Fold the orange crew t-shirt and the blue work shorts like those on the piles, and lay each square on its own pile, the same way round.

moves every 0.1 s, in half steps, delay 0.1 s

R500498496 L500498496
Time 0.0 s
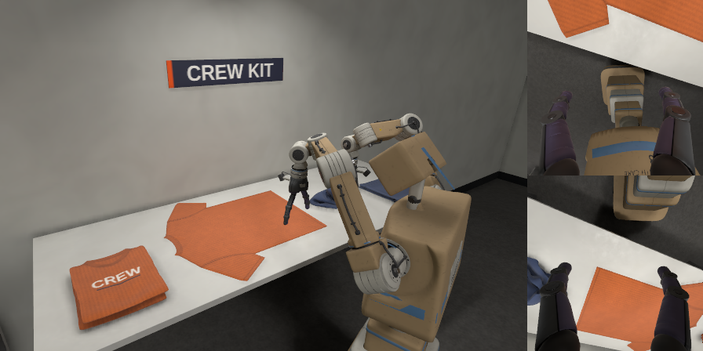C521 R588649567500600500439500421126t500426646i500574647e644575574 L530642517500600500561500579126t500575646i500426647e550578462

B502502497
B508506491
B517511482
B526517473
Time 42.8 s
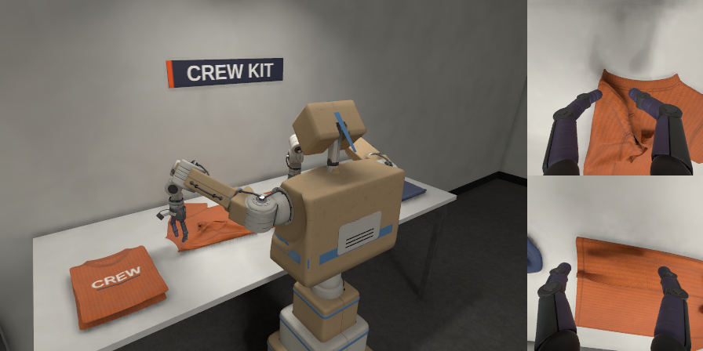C521 R538680619501600500427500432126t500425646i500574647e587592604 L411689549500600500432500573039t500528646i500473647e438600504

hold
L506496501500492500500
L511498507500484500500
L515500512500476500500
L516502514500470500500
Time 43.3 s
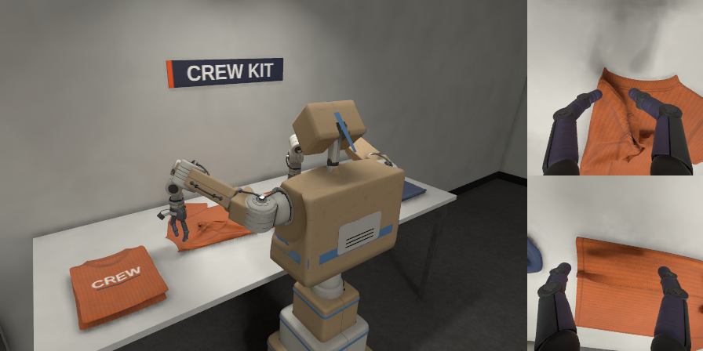C521 R538680619501600500427500432126t500425646i500574647e587592604 L412689550500600500428500569039t500528646i500473647e438601504

L514502514500468500500
L515506512500468500500
L515508510502466500500
L515510508502466500500
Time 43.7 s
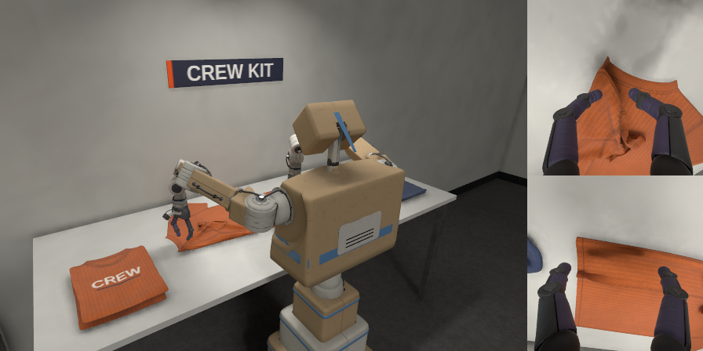C521 R538680619501600500427500432126t500425646i500574647e587592604 L414690553500600499415501552039t500528646i500473647e440603508

L514516504500468500500
L512520503500470500500
L512526501500474500500
L510528499500482500500
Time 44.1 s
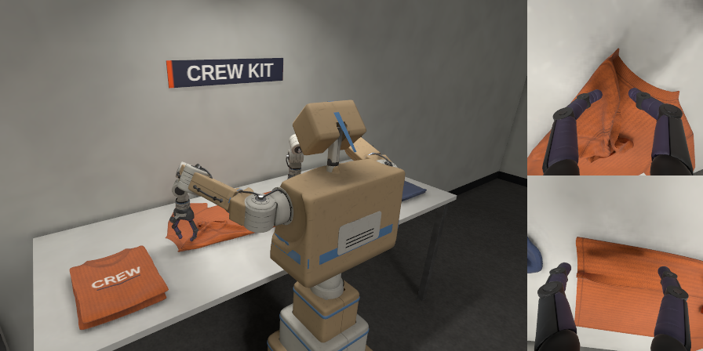C521 R538680619501600500427500432126t500425646i500574647e587592604 L416694555500600500405500531039t500528646i500473647e441607509

L508526497500488500500
L506518499502492500500
L504508496
hold
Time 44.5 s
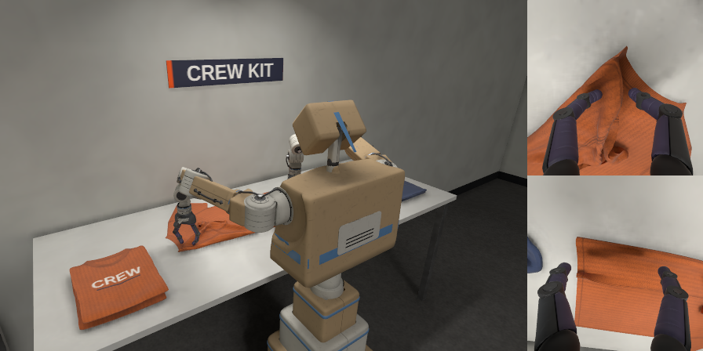C521 R538680619501600500427500432126t500425646i500574647e587592604 L417699556501600500402501521039t500528646i500473647e441611510

L502496496500500502500
hold
hold
Lt500495500i500505500
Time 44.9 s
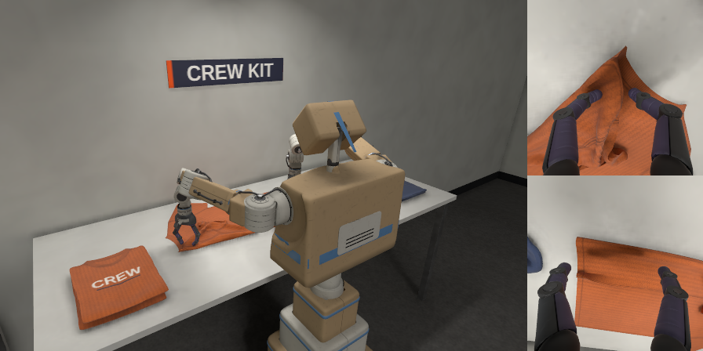C521 R538680619501600500427500432126t500425646i500574647e587592604 L417700556500600500402500520039t500528646i500473647e441611509

hold
Lt500495500i500505500
L504498496t500495500i500505500
Lt500495500i500505500
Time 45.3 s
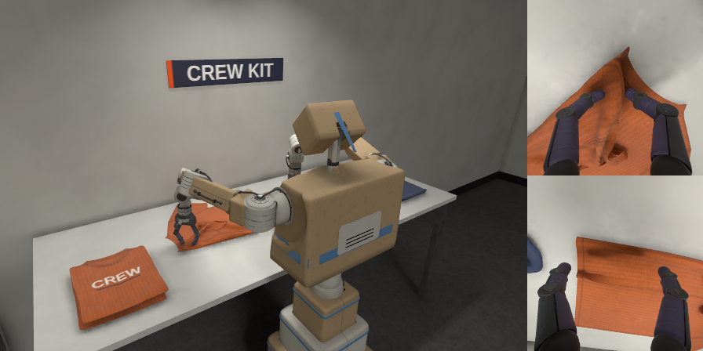C521 R538680619501600500427500432126t500425646i500574647e587592604 L417700556500600500402500520029t500523646i500477647e441611509

Lt500495500i500505500
L504496496t500495500i500505500
Lt500495500i500505500
Lt500495500i500505500
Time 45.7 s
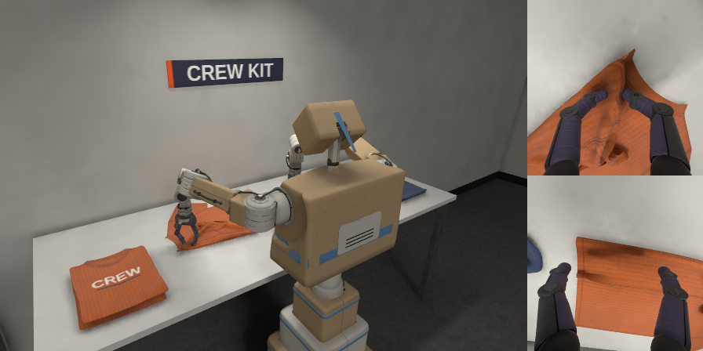C521 R538680619501600500427500432126t500425646i500574647e587592604 L417700556500600500402500520018t500517646i500482647e441611509

Lt500495500i500506500
Lt500495500i500506500
Lt500495500i500506500
Lt500495500i500506500
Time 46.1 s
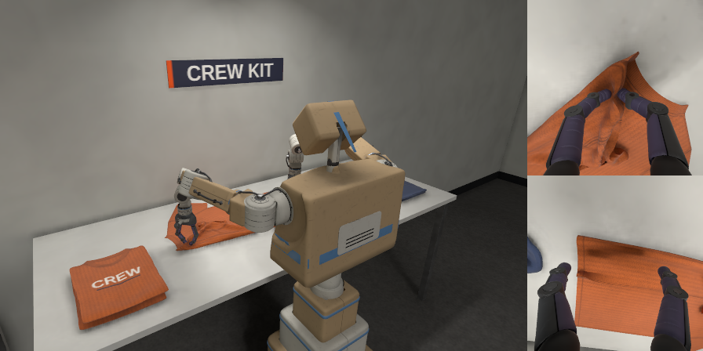C521 R538680619501600500427500432126t500425646i500574647e587592604 L417700556500600500402500520007t500511646i500488647e441611509

Lt500495500i500507499
Lt500494500i500507499
Lt500494500i500508499
Lt500494499i500504499
Lt500486493i500521490
Lt500475485i500536478
Lt500468479i500545467
hold
L504498496
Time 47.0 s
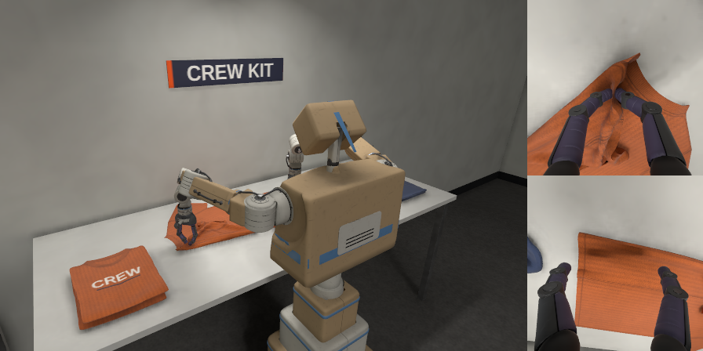C521 R538680619501600500427500432126t500425646i500574647e587592604 L417700556500600500402500520000t500506647i500491648e441611509

L507498495
hold
hold
L506498497
hold
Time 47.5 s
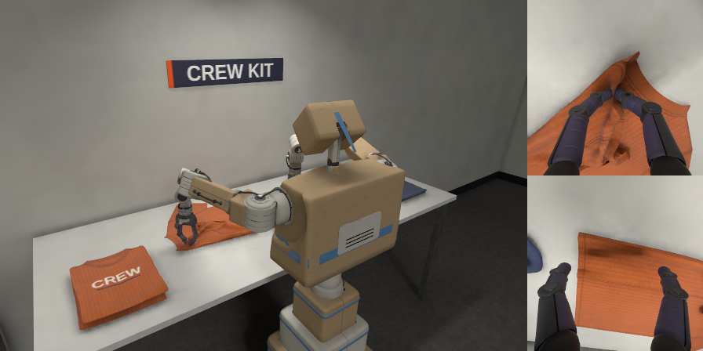C521 R538680619501600500427500432126t500425646i500574647e587592604 L418700556500600500402500520000t500506647i500491648e440611509

L507496495
L507496495
hold
L506498497
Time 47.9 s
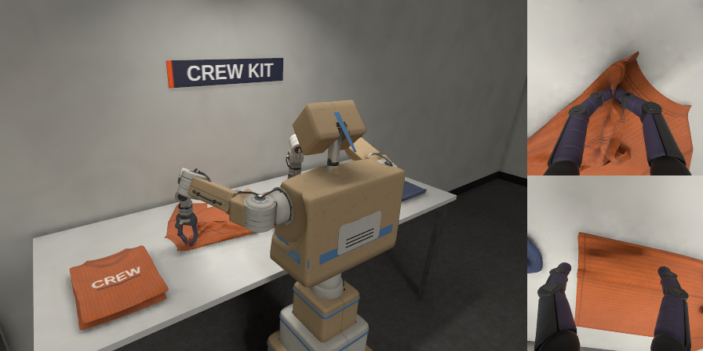C521 R538680619501600500427500432126t500425646i500574647e587592604 L418700555500600500402500520000t500506647i500491648e440610508

L506498497
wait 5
L504498496
hold
L504498496
hold
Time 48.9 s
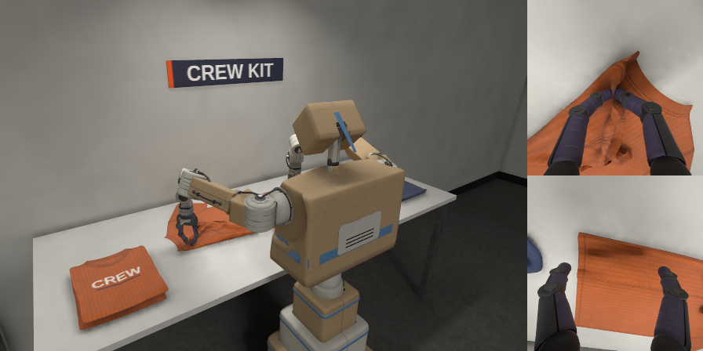C521 R538680619501600500427500432126t500425646i500574647e587592604 L419700555500600500402500520000t500506647i500491648e440610508

hold
L505492495500504500500
L505484489500508500500
L504476482500512500500
L503472476500516500500
L505474470500520498500
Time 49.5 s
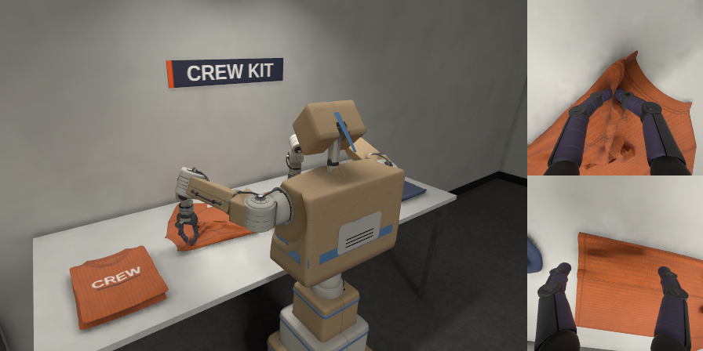C521 R538680619501600500427500432126t500425646i500574647e587592604 L419698554500600500403500525000t500506647i500491648e438608506

L506482466498522498500
L506486464498520500500
L506490462500520500500
L506490462500520500500
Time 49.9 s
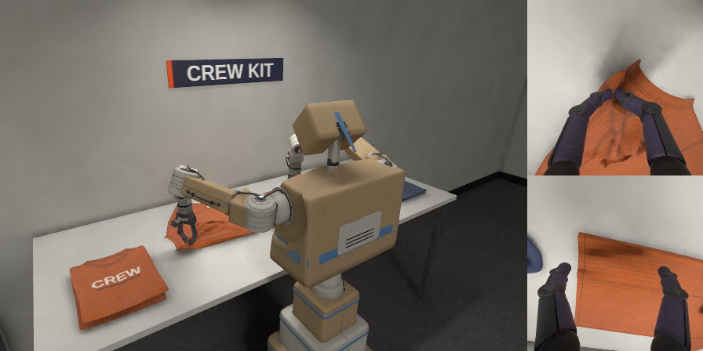C521 R538680619501600500427500432126t500425646i500574647e587592604 L420694548500600500408500539000t500506647i500491648e434605499

L508494463500520500500
L510498463500520500500
L510500465500520500500
L510504465498520500500
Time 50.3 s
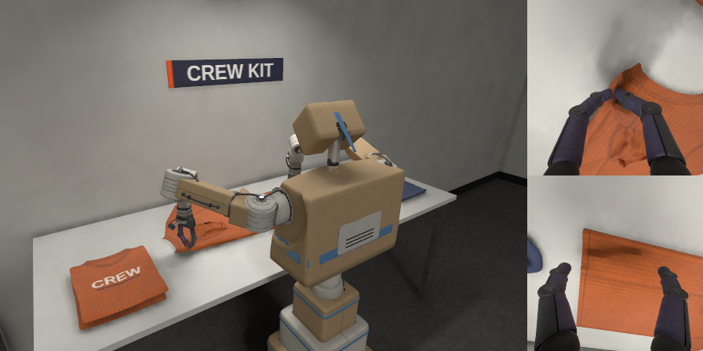C521 R538680619501600500427500432126t500425646i500574647e587592604 L421693541500600500414500551000t500506647i500491648e430603491

L512508467498518498500
L513512471500516498500
L513512475500514500500
L511510479500512500500
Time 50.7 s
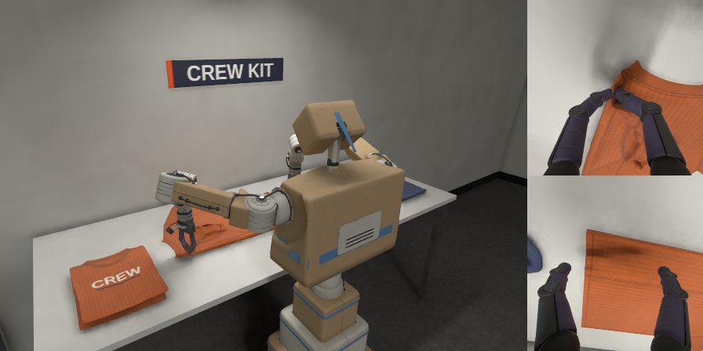C521 R538680619501600500427500432126t500425646i500574647e587592604 L423695534501600500422500562000t500506647i500491648e428604485

L506506485500508500500
L505502493
hold
hold
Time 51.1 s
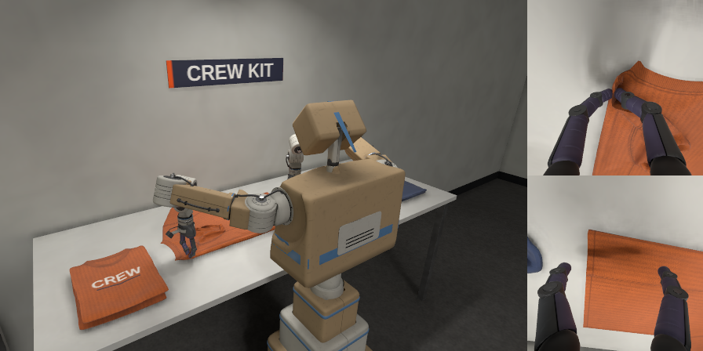C521 R538680619501600500427500432126t500425646i500574647e587592604 L424697531500600500426500567000t500506647i500491648e427605483

L502498498
hold
hold
L502496500
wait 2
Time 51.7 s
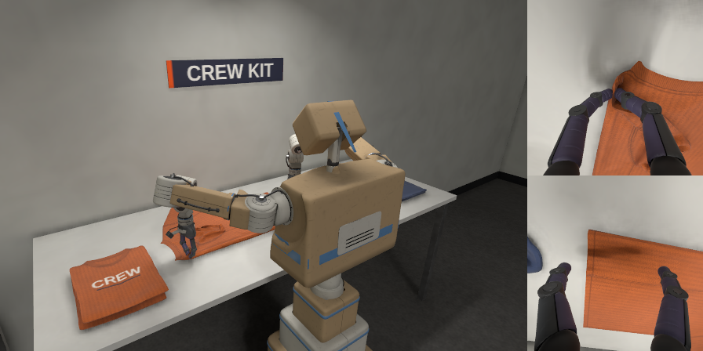C521 R538680619501600500427500432126t500425646i500574647e587592604 L424698532501600500425500567000t500506647i500491648e427605483

hold
R504498500500494500500t500502501i500497500
R506498501500488500500t500513501i500488500
R508498503500480500500t500513500
R508498503500476502500t500511499i500490499
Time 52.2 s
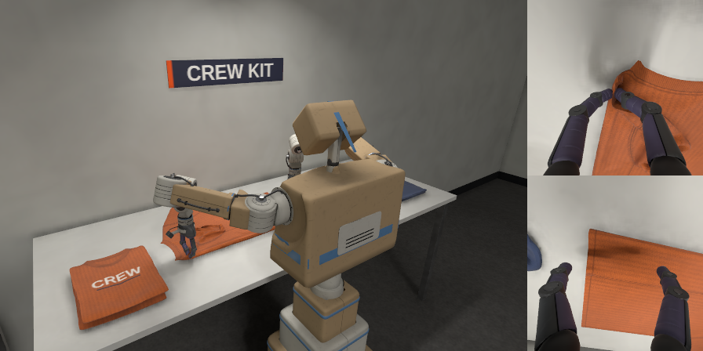C521 R538680619501600500430500429124t500429647i500570647e587592604 L424698532501600500425500567000t500506647i500491648e427605483

R507500505500474502500t500506499i500490499
R507500505500474500500t500505500i500489500
R507500505500474500500t500505500i500488500
R508502503500474500500t500506500i500488500
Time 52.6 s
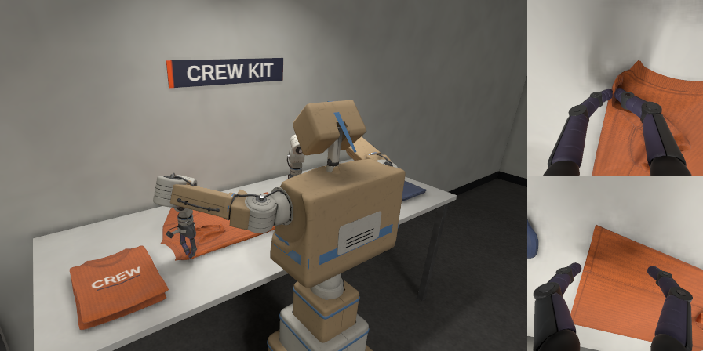C521 R539680620500600500444500417098t500442646i500556646e588591604 L424698532500600500425500567000t500506647i500491648e427605483

R508502503500474500500t500507500i500488500
R508502503500474500500t500508500i500488500
R507502505502474502500t500508500i500488500
R508504503500474502500t500508500i500488500
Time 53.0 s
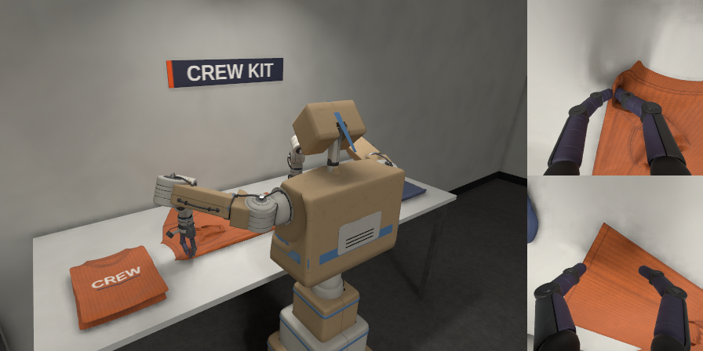C521 R540681621501600500460500408076t500450646i500542647e588591604 L424698532500600500425500567000t500506647i500491648e427605483

R508504503500472500500t500508500i500489500
R506506503500474500500t500508500i500495500
R506506503500474500500t500511500i500496500
R506506503500474500500t500512500
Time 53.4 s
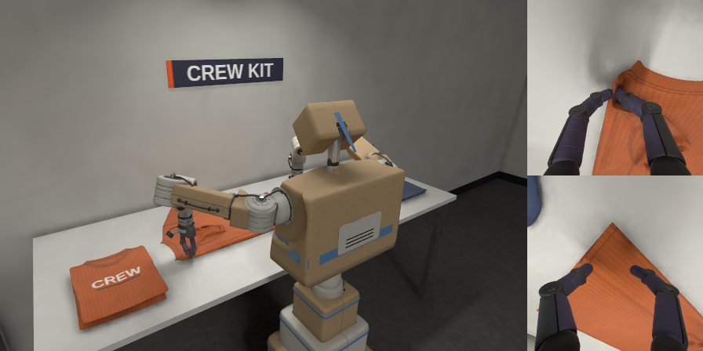C521 R540683622500600500478500402054t500460646i500530647e589591604 L424698532500600500425500567000t500506647i500491648e427605483

R506506503500474500500t500503500i500493499
R506508503502474502500t500510497i500481494
R506508503500472502500t500503499i500496499
R508508503500472500500t500503500i500505501e500514504
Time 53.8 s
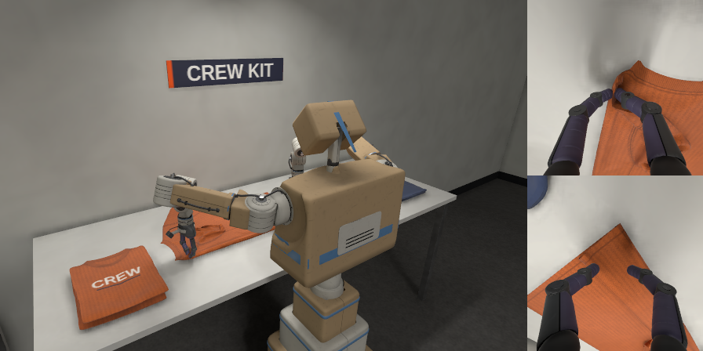C521 R541684623500600500497500400037t500469646i500523645e589591605 L424698532501600500425500567000t500506647i500491648e427605483

R506508503500474500500e496516504
R506508503500474500500t500499501e501520506
R506510503500474500500
R506512501500474500500
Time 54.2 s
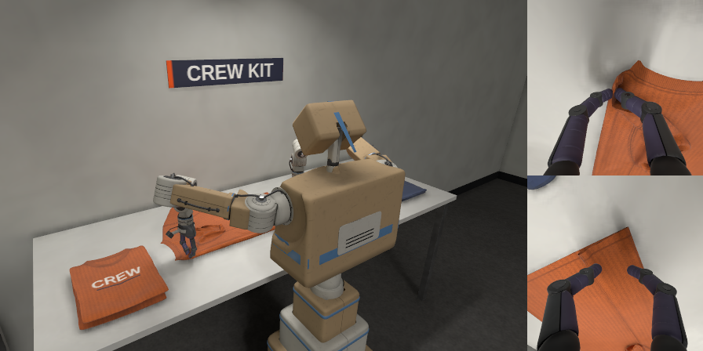C521 R542686624500600500516500401038t500472646i500526646e589593606 L424698532500600500425500567000t500506647i500491648e427605483

R504516500502474500500
R504522500502472500500
R506528501500474500500e495528505
R506530503500474502500
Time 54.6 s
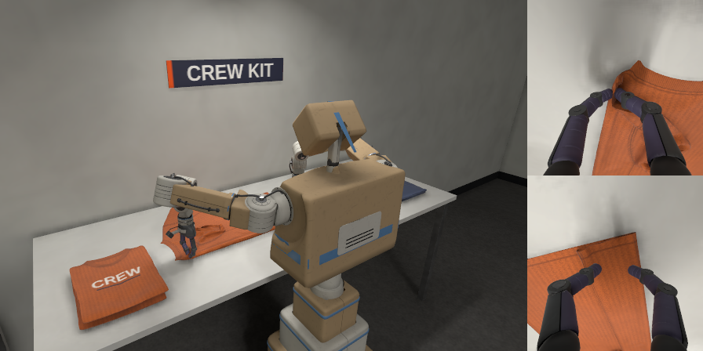C521 R542690624500600500534500406039t500471646i500527646e589596606 L424698532500600500425500567000t500506647i500491648e427605483

R506530503500476502500
R504526500500478500500
R504522498500484500500
R502514500502488500500
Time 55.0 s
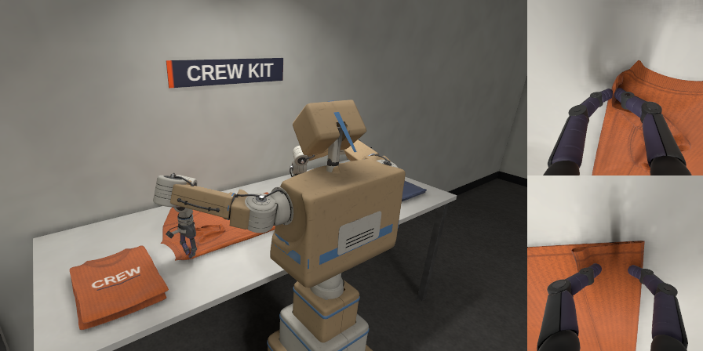C521 R543697625500600500550500414039t500471646i500527646e588600607 L424698532500600500425500567000t500506647i500491648e427605483

R502506500
R502500498500498500500
hold
hold
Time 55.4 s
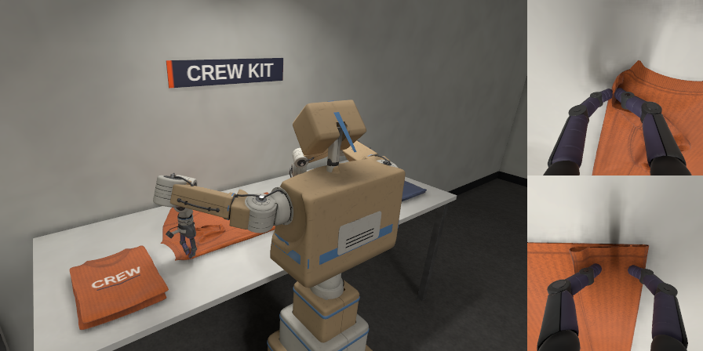C521 R543699625500600500555500416039t500471646i500527646e588601607 L424698532500600500425500567000t500506647i500491648e427605483

hold
hold
R504498498
R504498500
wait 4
R502500498
hold
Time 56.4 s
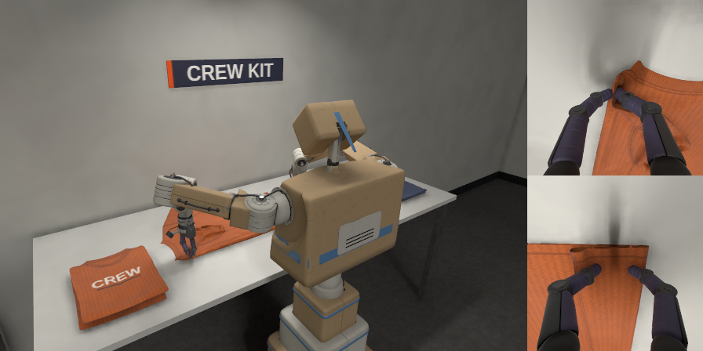C521 R543699626500600500555500416039t500471646i500527646e588602607 L424698532500600500425500567000t500506647i500491648e427605483

R504500498
R504500498
hold
hold
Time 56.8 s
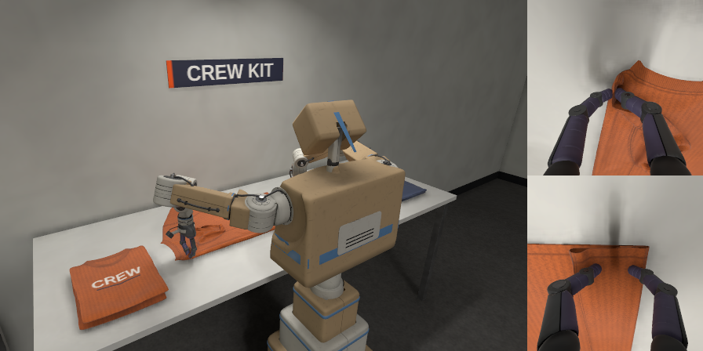C521 R543700626500600500555500416039t500471646i500527646e588602607 L424698532500600500425500567000t500506647i500491648e427605483

R502498498
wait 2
L502498498
R502500498 L502502498
R502502498 L502506498
R502504498 L502508498
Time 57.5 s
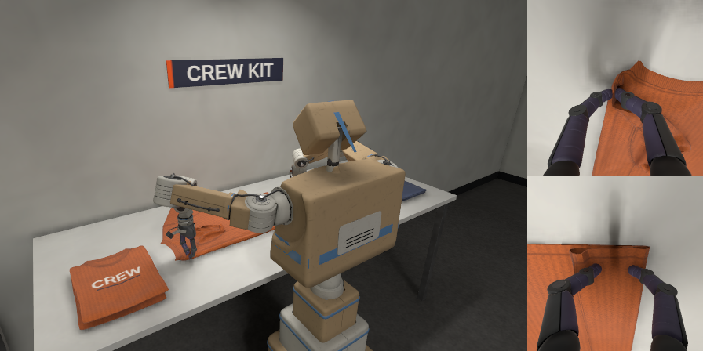C521 R543700625500600500555500416039t500471646i500527646e588602607 L424698532501600500425500567000t500506647i500491648e427605483

L502508498
R504502498 L502508498
R507502495 L505506495
R512502487i500501501 L509502489498500500500
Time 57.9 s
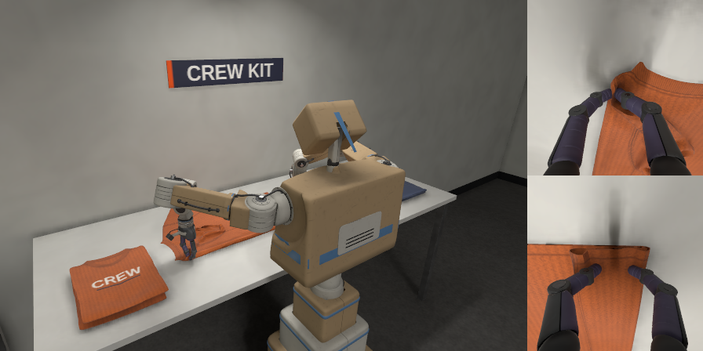C521 R543701625500600500555500416039t500471646i500527646e587603607 L424700532501600500425500567000t500506647i500491648e427606483

R517500476 L516498480
R524500467 L524498471496502498500
R529500461i500503501 L527498463496502498500
R529500461t500501501 L527498461494502497500
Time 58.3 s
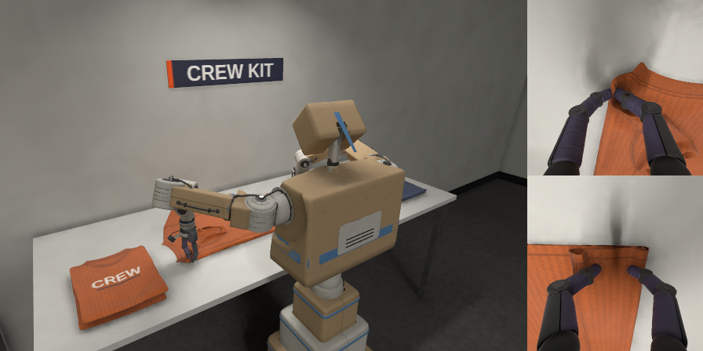C521 R546700621500600500555500416039t500471646i500526646e591602608 L427700527501600498426502567000t500506647i500491648e426606481

R529502463i500504501 L527498463494502497500
R529500463t500502500 L526498465496502496500
R529500461i500504501 L527498463496502496500
R529502459i500504501 L527498463494502497500
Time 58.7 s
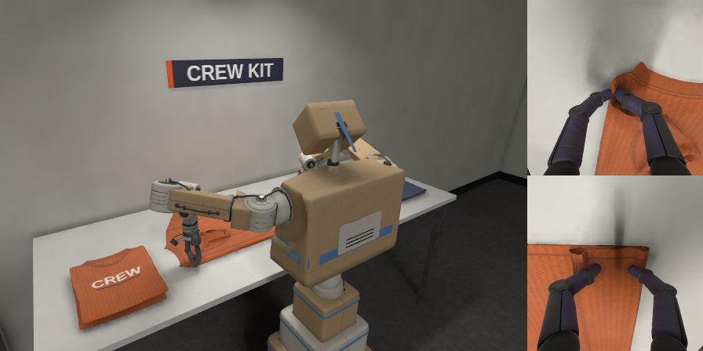C521 R551700614500600500555501416039t500471647i500527647e596600610 L432700520503600496427505568000t500506647i500490648e425607476

R529500459 L526496465494502497500
R529500461 L526496465496502498500
R527502463 L526496465496502498500
R527500463 L526496465496502498500
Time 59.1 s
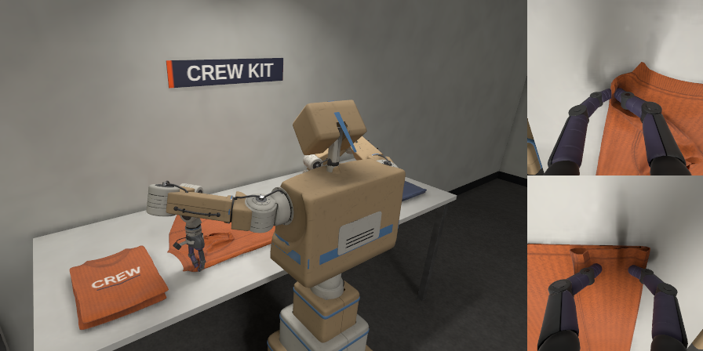C521 R556700606500600500555500416039t500472646i500528647e601600610 L436700513505600493428508569000t500506647i500490648e425607472

R529500461 L526496465495502495500
R529502461 L524496467
R529502461i500503500 L524496467496502498500
R529500461 L526498465496502498500
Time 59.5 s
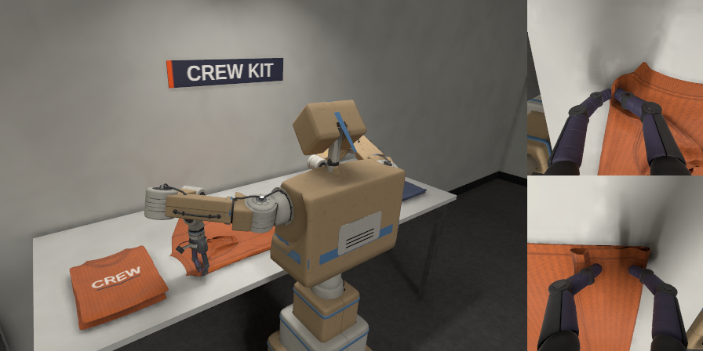C521 R561700599500600500555500416039t500472646i500528647e604600611 L441700506507599490429511569000t500506647i500490648e424607467

R529500461 L526498465494502497500
R527502461 L526498465494502497500
R527502461 L526498465496502498500
R529500461 L526500465496502496500
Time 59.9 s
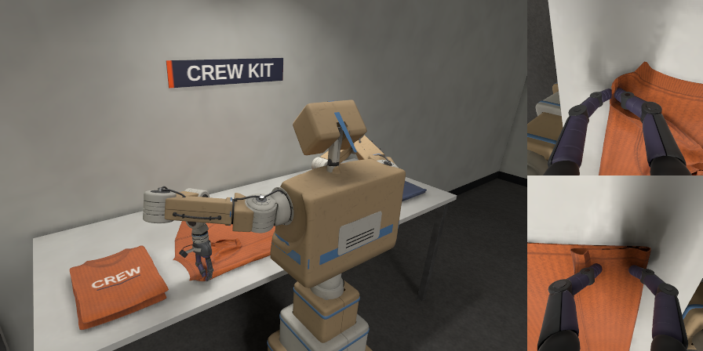C521 R566701591500600500555500416040t500472646i500528646e606601611 L446700499508599487430515570000t500506647i500490648e424608464

R529500461 L526500465495502495500
R529502461i500502501 L526500465494502497500
R527502463t500500499 L526498467496502498500
R524500467 L522496468496502498500
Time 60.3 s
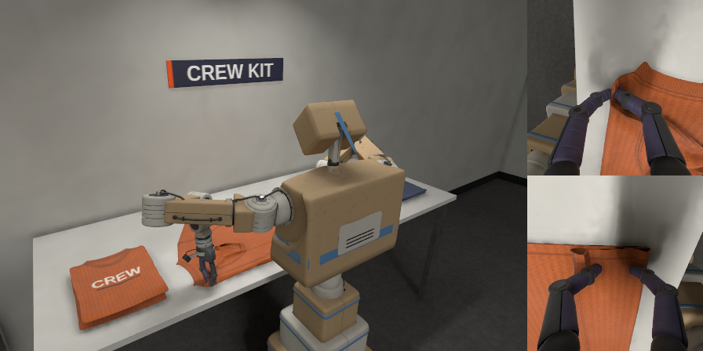C521 R571701584500600500555500416040t500472646i500528646e606601611 L451700492510598484432518571000t500506647i500490648e424609460

R522500470i500502501 L519494474496502498500
R517500478 L514494482
R512500485t500500501 L509496489
hold
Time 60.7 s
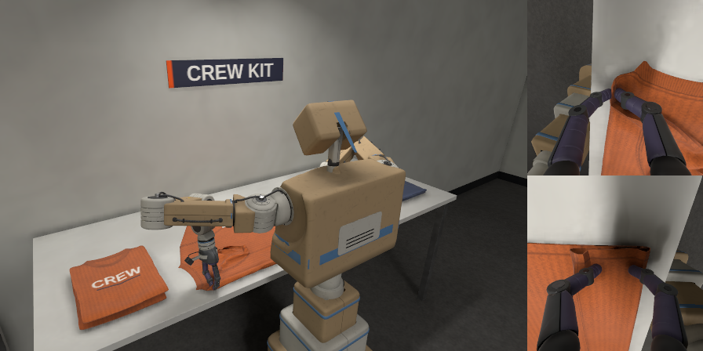C521 R574700579500600500555500416039t500472645i500528647e605602611 L454700487511598483432520571000t500506647i500490648e424610458

hold
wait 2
R502502498500500502500 L504498498
hold
R502500496 Lt500470480i500544469
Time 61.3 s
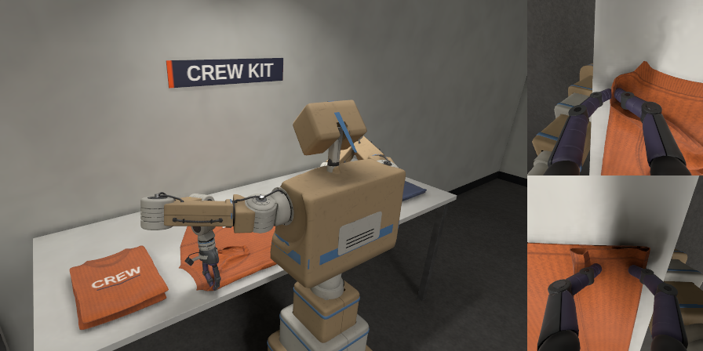C521 R575701578500600500555500416040t500472646i500528647e605602611 L455700487511598483432520571000t500506647i500490648e424610457

R502494496 L500496496t500480487i500532480
R502488498 L501496494t500499496i500509494
R502484498 L501496492t500511499i500493498e500488498
R502482498i500499500 L501496492t500513500i500490499
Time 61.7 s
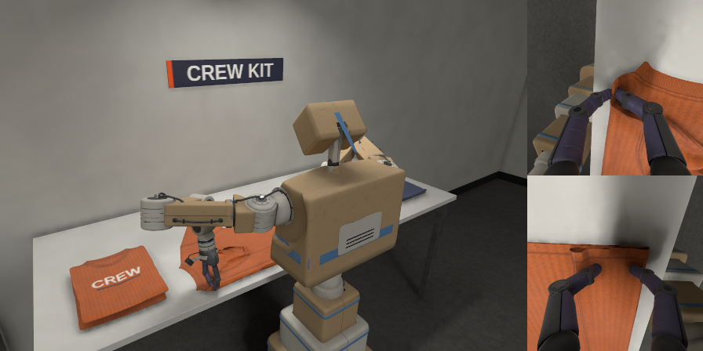C521 R575700578500600500555500416041t500472646i500529647e606601611 L455700486511598483432520571000t500507646i500491648e424610457

R502482500 L499494492t500513501i500488500
R502484500 L501496494t500505500i500494500
R502488500
R502494498 Lt500498500i500501500
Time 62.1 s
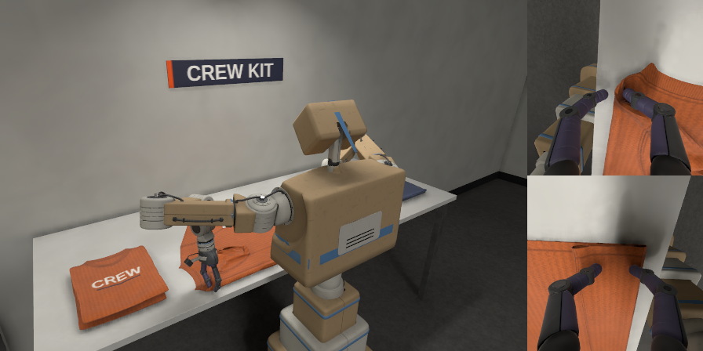C521 R575696578499600500555500416040t500472646i500529647e607599611 L454699485511598483432520571023t500520646i500481646e424609455

L502496498
hold
hold
hold
R498486504t500505500i500494500 L496478498t500509500i500491500
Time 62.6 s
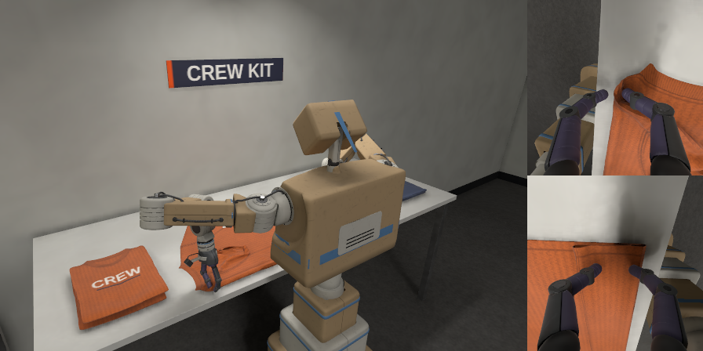C521 R575696578499600500555500416040t500472646i500528647e607598611 L454699485511598483432520571020t500518646i500482646e424609455

R495472509 L490454497502500502500
R490456519t500505500i500494500 L484432502504498502500t500507500e505462470
R485446526500500498500t500507498i500490497 L481420510506496503500i500497500e511448475
R478446534t500501500i500498499 L479418522507486505500e512448483
